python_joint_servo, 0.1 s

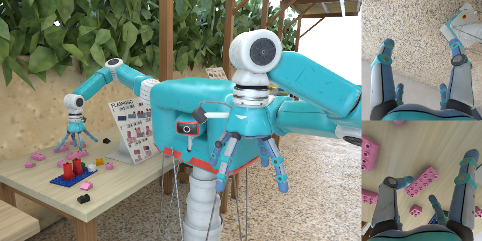R joints 91 115 -111 119 95 -62 -69, 304 -530 52, 0 -1 -100, 6 100 -1, 48, tips 0 -31 123, 93 0 111, 0 31 123, -92 0 112. L joints 66 87 -29 103 -76 115 -53, 403 431 274, 0 0 -100, 0 -100 0, 126, tips 0 73 123, 73 0 123, 0 -73 123, -73 0 123. Torso joints 321. Base. Camera 811 675 482, -68 -69 -24, -71 70 1
right.servo_j([1.583, 2.004, -1.936, 2.078, 1.659, -1.086, -1.200])
right.gripper.move(0.048)
right.move_thumb(0.000, -0.031, 0.123)
right.move_index(0.093, 0.000, 0.111)
right.move_middle(0.000, 0.031, 0.123)
right.move_ring(-0.092, 0.000, 0.112)
left.servo_j([1.144, 1.525, -0.503, 1.800, -1.323, 2.016, -0.930])
left.gripper.move(0.126)
left.move_thumb(0.000, 0.073, 0.123)
left.move_index(0.073, 0.000, 0.123)
left.move_middle(0.000, -0.073, 0.123)
left.move_ring(-0.073, 0.000, 0.123)
torso.move(0.321)
base.move(0.000, 0.000, 0.000)

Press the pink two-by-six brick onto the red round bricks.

right.servo_j([1.583, 2.002, -1.935, 2.077, 1.659, -1.086, -1.199])
right.gripper.move(0.049)
right.move_index(0.096, 0.000, 0.109)
right.move_ring(-0.096, 0.000, 0.108)
